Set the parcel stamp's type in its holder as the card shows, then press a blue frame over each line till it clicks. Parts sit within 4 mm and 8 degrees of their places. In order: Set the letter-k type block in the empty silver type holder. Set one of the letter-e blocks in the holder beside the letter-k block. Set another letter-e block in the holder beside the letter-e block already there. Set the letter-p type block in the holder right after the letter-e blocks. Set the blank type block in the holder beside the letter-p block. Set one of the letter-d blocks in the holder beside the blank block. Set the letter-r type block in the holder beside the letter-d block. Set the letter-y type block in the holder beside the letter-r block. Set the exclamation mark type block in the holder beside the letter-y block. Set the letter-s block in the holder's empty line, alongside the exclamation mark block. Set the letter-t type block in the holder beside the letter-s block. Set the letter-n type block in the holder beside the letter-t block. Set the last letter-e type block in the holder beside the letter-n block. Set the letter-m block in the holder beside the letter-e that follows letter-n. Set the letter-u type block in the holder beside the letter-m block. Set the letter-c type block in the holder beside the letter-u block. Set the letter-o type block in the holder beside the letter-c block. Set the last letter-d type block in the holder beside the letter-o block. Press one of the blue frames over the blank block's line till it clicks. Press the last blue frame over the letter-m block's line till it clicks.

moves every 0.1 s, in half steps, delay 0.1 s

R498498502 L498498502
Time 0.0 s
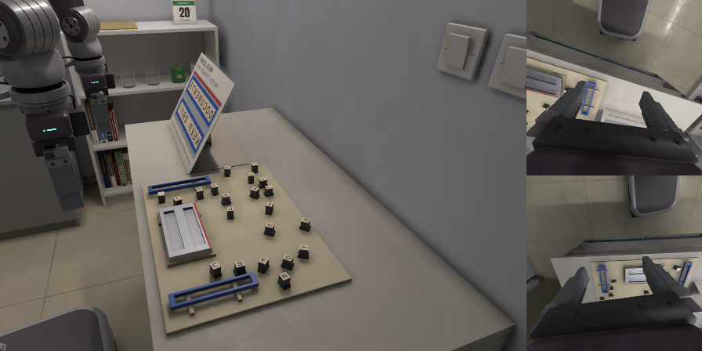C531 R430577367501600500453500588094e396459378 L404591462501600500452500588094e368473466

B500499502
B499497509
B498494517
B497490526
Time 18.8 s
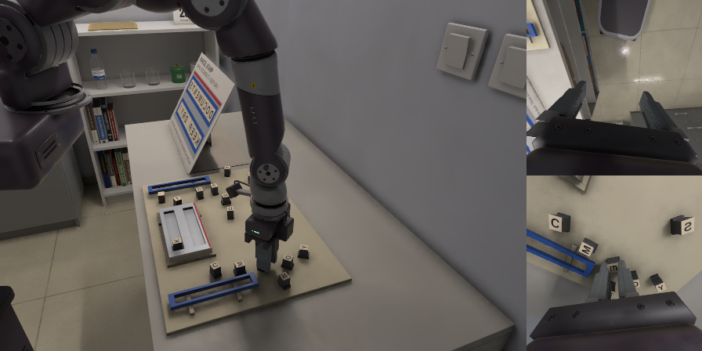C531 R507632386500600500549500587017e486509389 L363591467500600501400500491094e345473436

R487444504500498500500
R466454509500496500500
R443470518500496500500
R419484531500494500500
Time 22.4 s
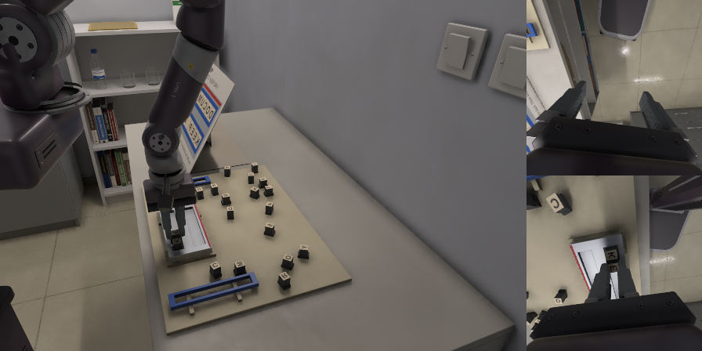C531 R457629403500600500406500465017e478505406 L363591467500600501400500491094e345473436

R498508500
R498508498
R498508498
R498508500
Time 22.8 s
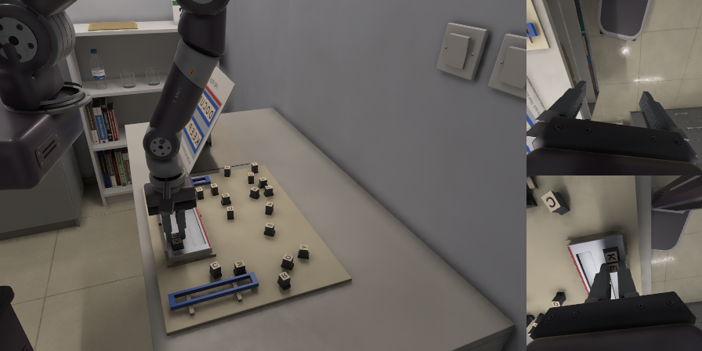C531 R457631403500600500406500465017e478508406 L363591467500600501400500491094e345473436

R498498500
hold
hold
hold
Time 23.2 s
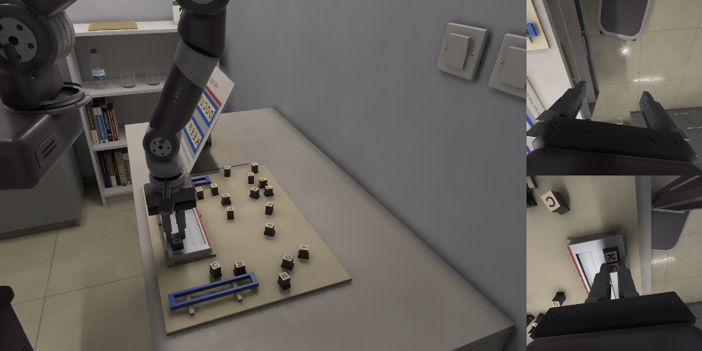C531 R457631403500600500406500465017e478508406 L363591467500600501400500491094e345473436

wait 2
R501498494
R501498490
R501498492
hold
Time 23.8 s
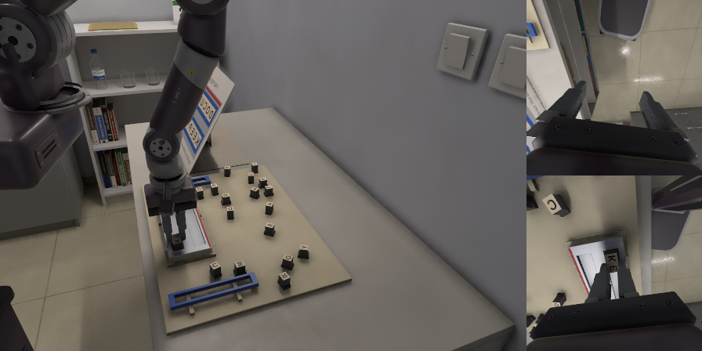C531 R457631402500600500406500465017e479508404 L363591467500600501400500491094e345473436

hold
hold
R498498498500500500500
hold
hold
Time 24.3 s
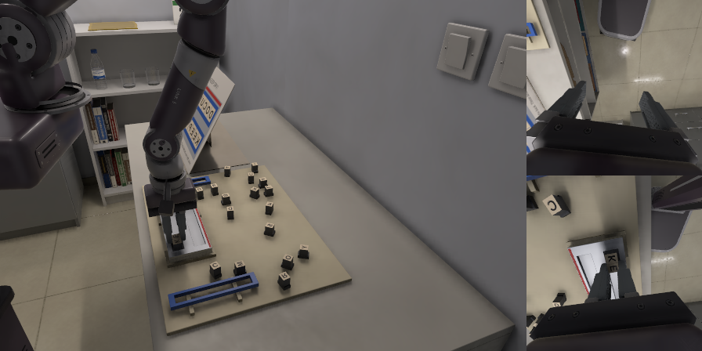C531 R457631402500600500406500465017e479507404 L363591467500600501400500491094e345473436

hold
R498498498498500500511
hold
R501490496
R500482498
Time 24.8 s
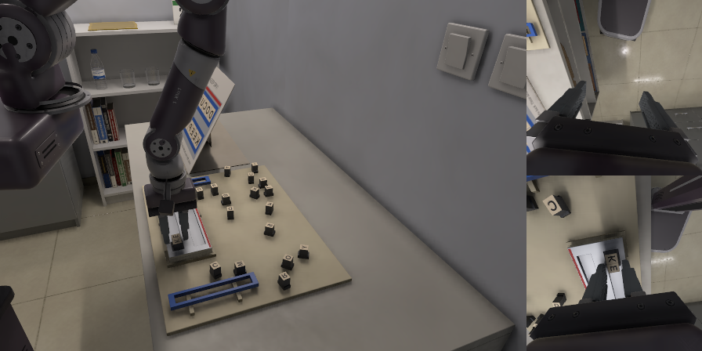C531 R458630402500600500406500465028e478507404 L363591467500600501400500491094e345473436

R498476500500502498500
R499472504500506498500
R502478514500518500500
R504490525500532500500
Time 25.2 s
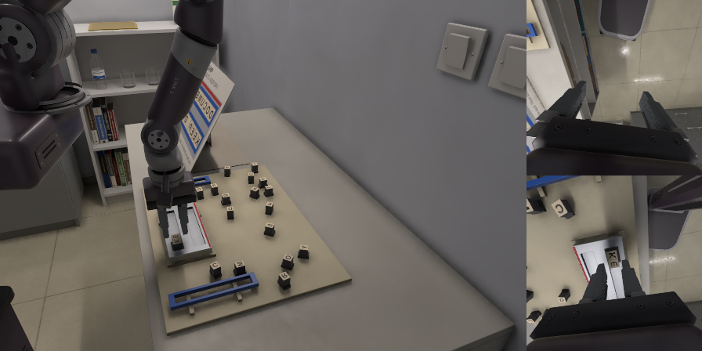C531 R458626402501600500405501467028e477502405 L363591467500600501400500491094e345473436

R509496536500550500500
R512498544500562500500
R513500548500570500500
R513500552502576500500
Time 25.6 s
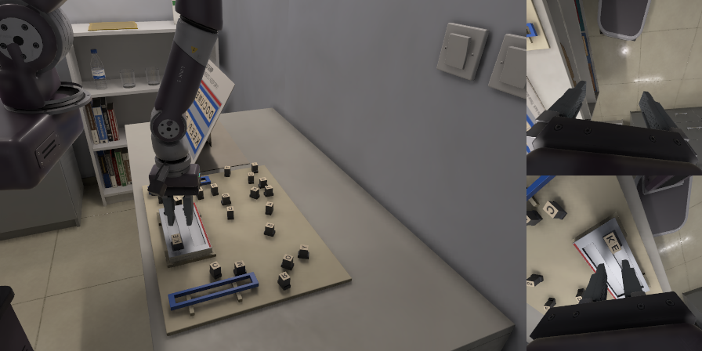C531 R460625410501600499400501502028e475500415 L363591467500600501400500491094e345473436

R513498552502578500500
R513498550502578500500
R515498551500580500500
R515498551500580500500
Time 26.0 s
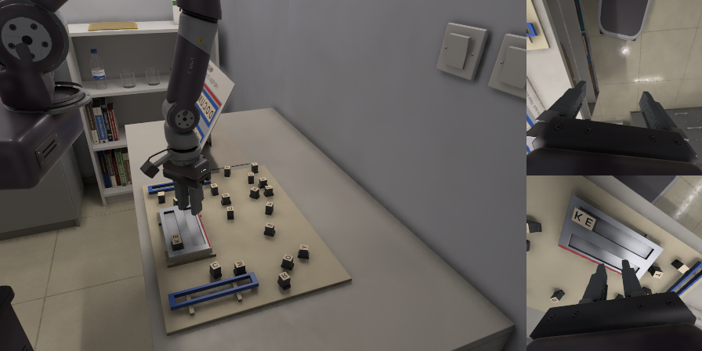C531 R463625422500600500418501558028e471499426 L363591467500600501400500491094e345473436

R516498555502576498500
R516500557502564500500
R518500569502542500500
R523498580500520500500
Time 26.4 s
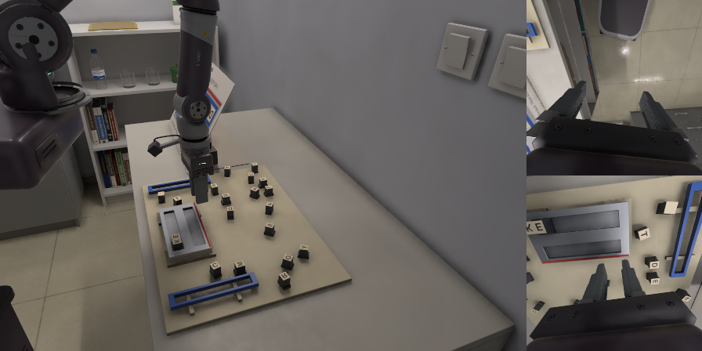C531 R467625434500600499462501592028e467498435 L363591467500600501400500491094e345473436

R524498584500500500500
R523502580502488500500
R519508561500486498500
R510512540500490498500
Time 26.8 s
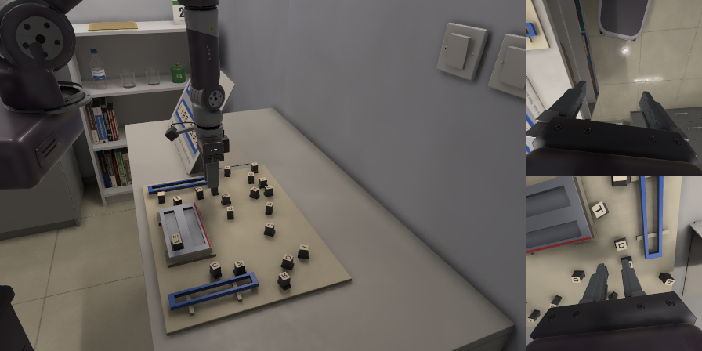C531 R472625453499600500467500594028e463499445 L363591467500600501400500491094e345473436

R505512519
R500508502
R499504496502500500500
hold
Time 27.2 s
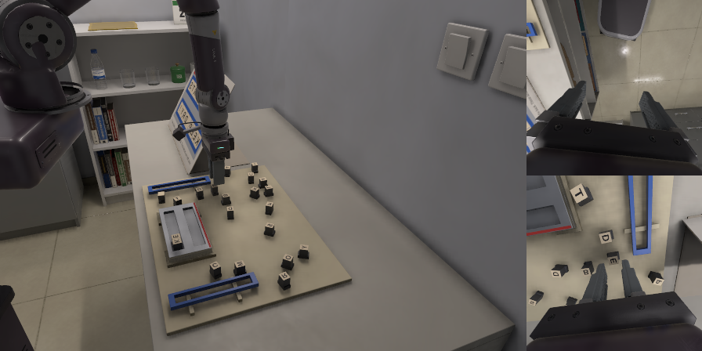C531 R474628459500600499463501593028e462503448 L363591467500600501400500491094e345473436

hold
hold
R498502500
R496508499
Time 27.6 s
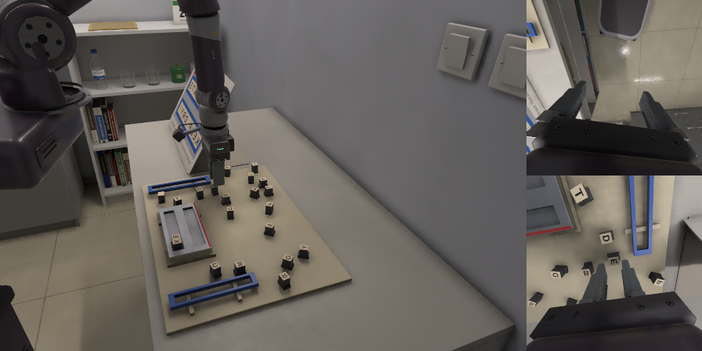C531 R474629459500600500463500593028e463503448 L363591467500600501400500491094e345473436

R496516497
R498522498
R498520498
R498512498500502500484
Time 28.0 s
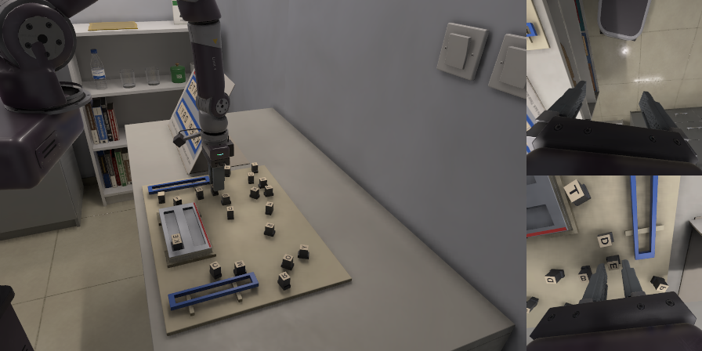C531 R473633459500600500463500593028e463507449 L363591467500600501400500491094e345473436

hold
hold
hold
hold
R500490500
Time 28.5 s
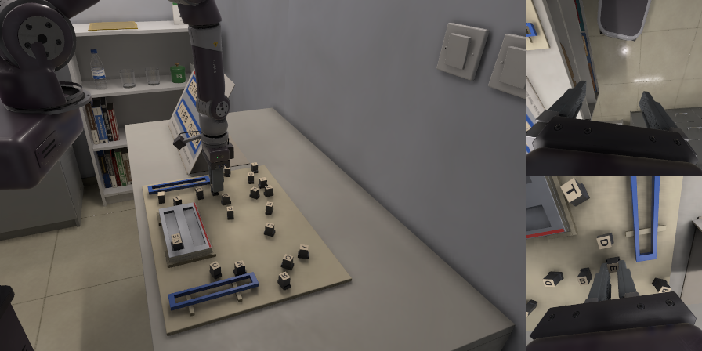C531 R473634458500600500463500593017e464508449 L363591467500600501400500491094e345473436

R498478498
R497460495
R496446489
R490452472500504500500
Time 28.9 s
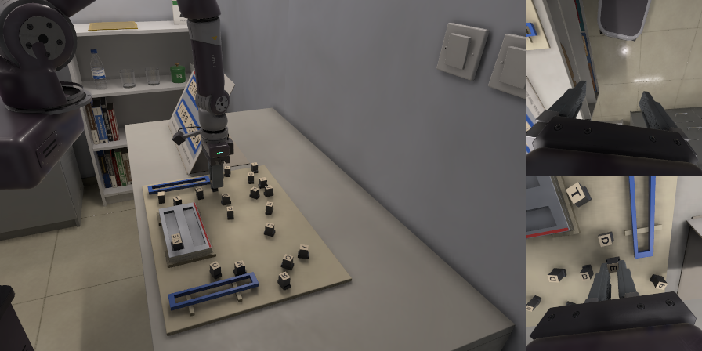C531 R473629458500600500463500593017e463504448 L363591467500600501400500491094e345473436

R481464453500508500500
R474480429500512500500e518476476 Le500500498
R468492413500512500500
R470498415500500500500
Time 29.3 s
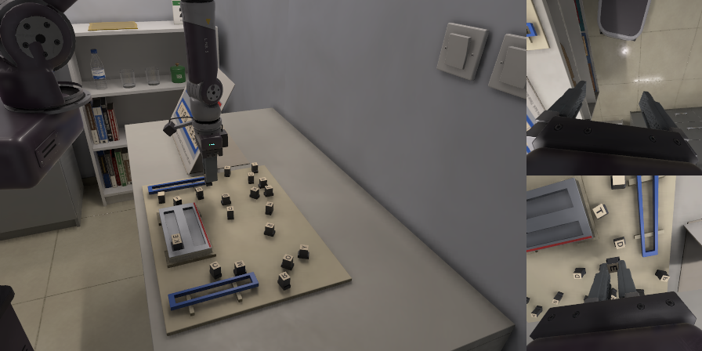C531 R470621448500600500469500595017e463495443 L363591467500600500400500491094e345473436

R471500423498482500500
R475498436498460500500
R479498448500440500500
R482498455500426500500
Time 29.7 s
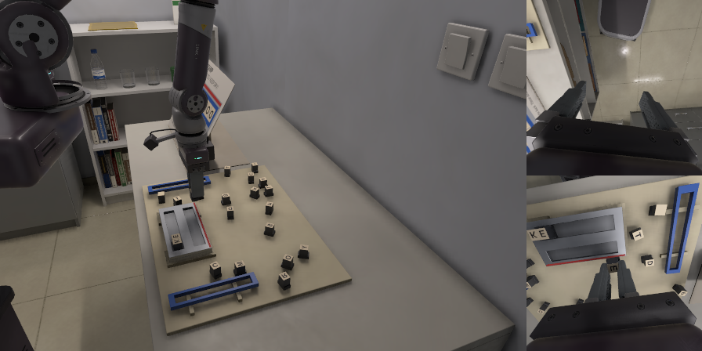C531 R464621431500600501451500587017e469495433 L363591467500600501400500491094e345473436

R484498455498420500500
R484498455498420500500
R482498455500422500500
R482498457500422500500
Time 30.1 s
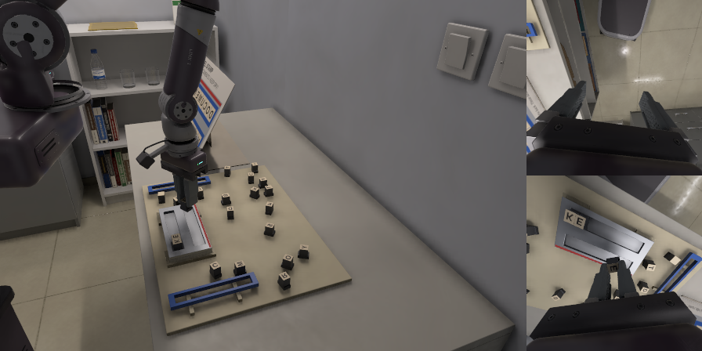C531 R460621422500600500414500550017e471496427 L363591467500600501400500491094e345473436

R484498457500424500500e521510467 Le500500498
R484498459500428500500
R485500461500436498500
R486502470498450498500
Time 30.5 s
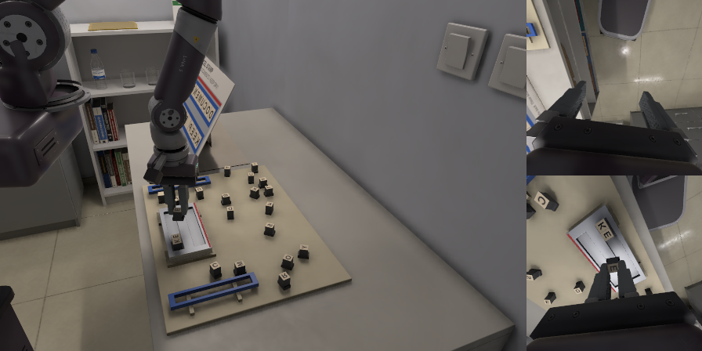C531 R457621413500600501400500495017e475497418 L363590467500600501400500491094e345473436

R491506478498464500500
R494514487500478500500
R497520493
R498518498500498500500
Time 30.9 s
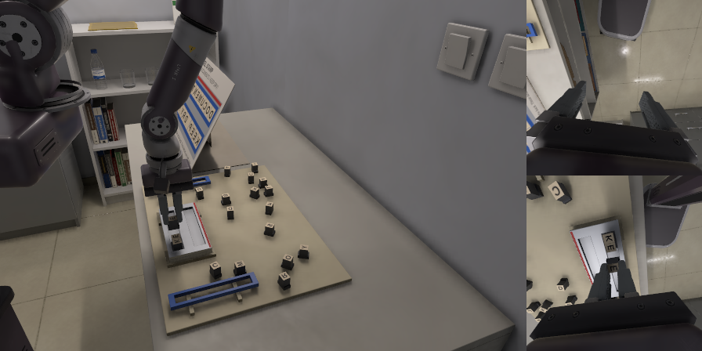C531 R455623408500600500406500466017e477501413 L363591467500600501400500491094e345473436

R500512500
R498506500
hold
hold
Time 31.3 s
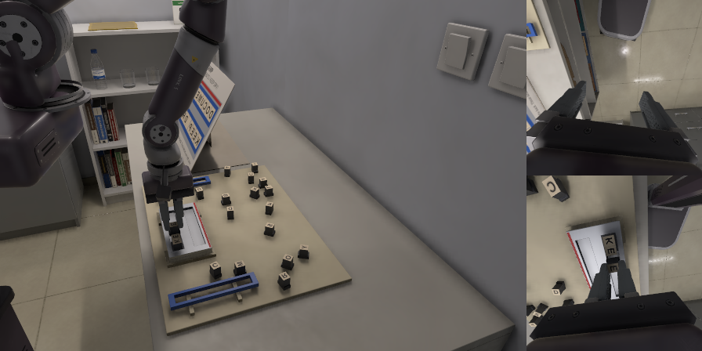C531 R455627408500600500406500465017e478504413 L363591467500600501400500491094e345473436

hold
R498498498
R501500496
R501502496
R501502494
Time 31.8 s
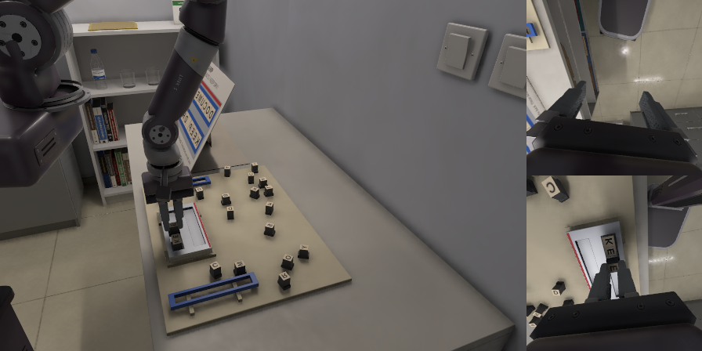C531 R456627407500600500406500465017e479505412 L363591467500600501400500491094e345473436

R499502496
R498506498
R498508500
R498508500
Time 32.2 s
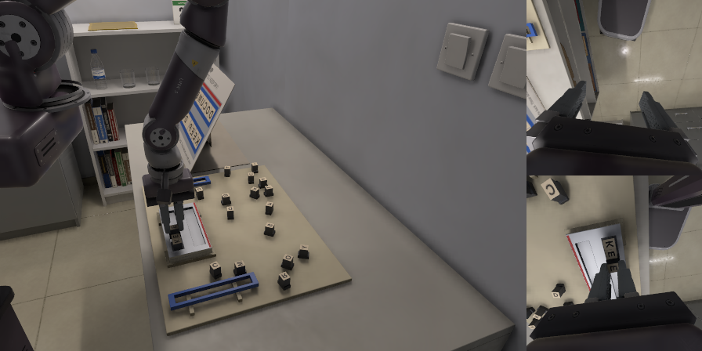C531 R456628407500600500406500465017e479506412 L363591467500600501400500491094e345473436

R498508498
R498508498
R498508500
R498508500
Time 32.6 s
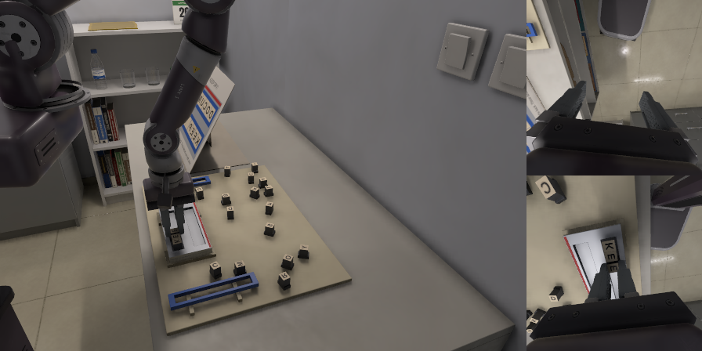C531 R456630407500600500406500465017e480508411 L363591467500600501400500491094e345473436

R498508500
R498498500500500500500
hold
hold
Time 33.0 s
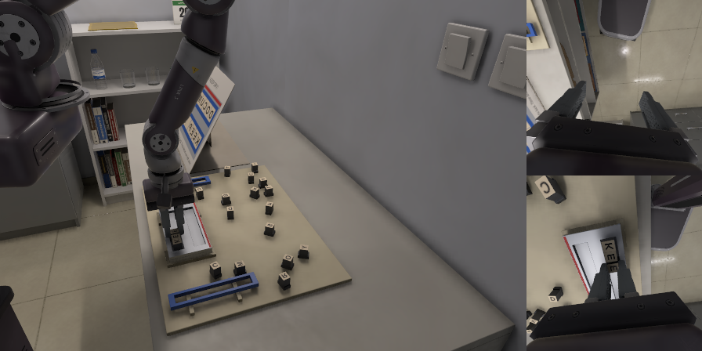C531 R456630407500600500406500465017e480508412 L363591467500600501400500491094e345473436

hold
hold
hold
R501498494
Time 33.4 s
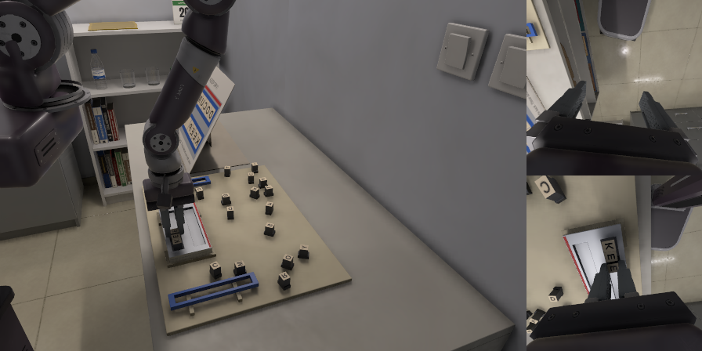C531 R456630407500600500406500465017e479508412 L363591467500600501400500491094e345473436

R503498490
R501498492
hold
hold
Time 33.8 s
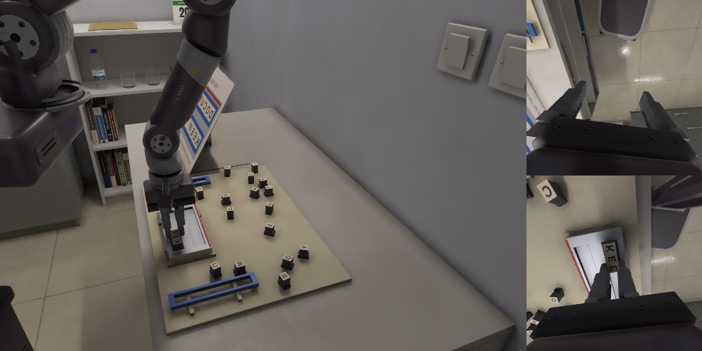C531 R456630406500600500406500465017e480508410 L363591467500600501400500491094e345473436

R498498498500500500500
hold
hold
hold
R498498498500500500511
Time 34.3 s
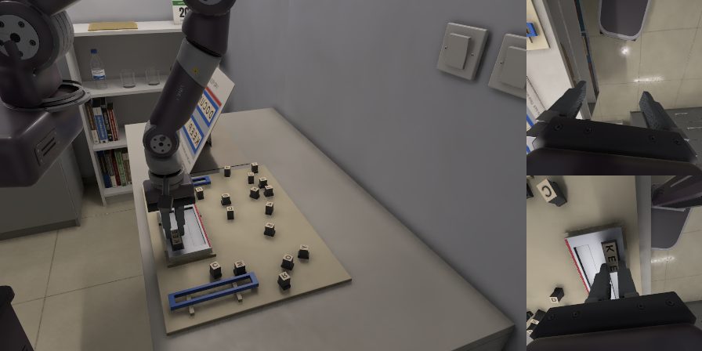C531 R456630406500600500406500465017e480508410 L363591467500600501400500491094e345473436

hold
R498492498
R500484498
R502474502500496498500
